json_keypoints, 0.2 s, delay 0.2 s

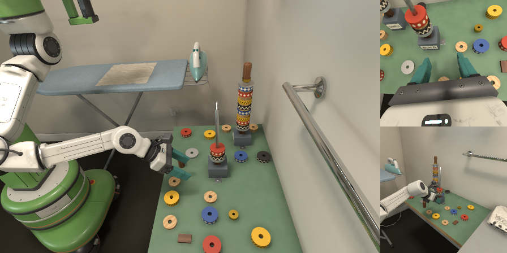R 807 -208 97, 71 10 -69, 14 -99 0, 64. Base. Camera 904 -669 640, -11 78 -62, 99 7 -9
{"arm": {"points": [721.4, -219.7, 179.8, 801.2, -165.8, 96.6, 813.1, -249.4, 96.7]}, "base": [0.0, 0.0, 0.000]}

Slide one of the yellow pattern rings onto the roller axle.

{"arm": {"points": [676.3, -272.1, 137.1, 758.5, -221.8, 54.1, 766.7, -305.8, 54.2]}}
